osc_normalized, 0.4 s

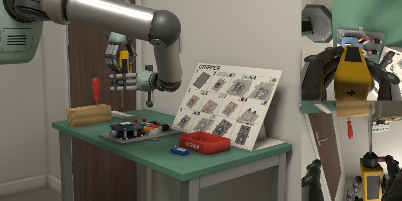R 544 -38 210, 5 99 -10, -100 5 1, 126, tips 0 -76 145, 23 103 129, 0 77 145, -23 103 129. L 504 -29 267, 0 1 -100, 100 -4 0, 36, tips 0 28 145, 23 -25 147, 0 -26 146, -23 -22 146. Base. Camera -473 -1365 414, 63 76 -17, 77 -64 0

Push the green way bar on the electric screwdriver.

[0.030, 0.003, 0.000, 0.000, 0.000, 0.000, -1.00, 0.000, 0.000, 0.000, 0.000, 0.000, 0.000, 0.000, 0.000, 0.000, 0.000, 0.000, 0.000, 0.000, 0.000, 0.000, 0.000, 0.000, 0.000, 0.66, 0.000, 0.000, 0.000, 0.000, 0.000, 0.000, 0.000, 0.000, 0.000, 0.000, 0.000, 0.000, 0.000, 0.000, 0.000]
